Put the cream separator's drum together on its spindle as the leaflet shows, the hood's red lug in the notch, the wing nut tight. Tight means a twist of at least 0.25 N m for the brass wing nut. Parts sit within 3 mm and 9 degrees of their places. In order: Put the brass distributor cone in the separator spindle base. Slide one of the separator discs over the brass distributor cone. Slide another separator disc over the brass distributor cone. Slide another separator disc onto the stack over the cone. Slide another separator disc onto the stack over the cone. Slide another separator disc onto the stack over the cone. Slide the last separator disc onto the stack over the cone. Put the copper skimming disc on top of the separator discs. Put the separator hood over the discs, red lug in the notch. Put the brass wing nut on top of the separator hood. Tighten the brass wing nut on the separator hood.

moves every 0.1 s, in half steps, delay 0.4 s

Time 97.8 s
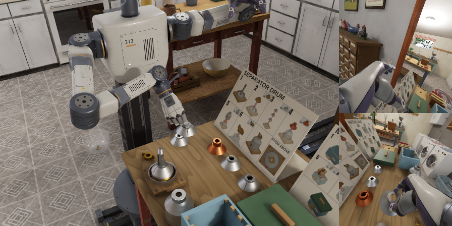C535 R505680496538592507522498403019t514524624i514569626m507545563r490543557l478542551e420637462 L563583533503553415404524511096t515512623i521394624m504394625r487393622l472396602e581611629

R469474459502542501500e508430498 Le502502497
R469476459501540503500e503432499
R470476457501540503500e502430504 Le497496505
R468478461499542502500t501508499i502491498e503432507
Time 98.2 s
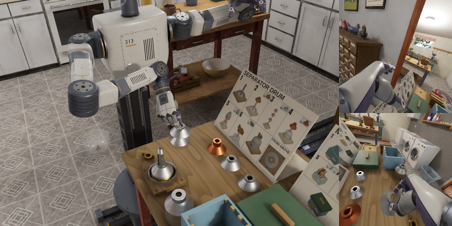C535 R498675488538592496493498400019t514524624i514569626m507545563r490543557l478542551e422624460 L563583533503553415404524511096t515512623i521394624m504394625r487393622l472396602e580611629

R468482458500542500500t501509499i502490498e502436508 Le504506490
R470488455500540500500t501509498e496440510
R470494455500540500500i501491498e500442512 Le496494510
R466500457501542503500t501508498i501493498m500500501e503444514
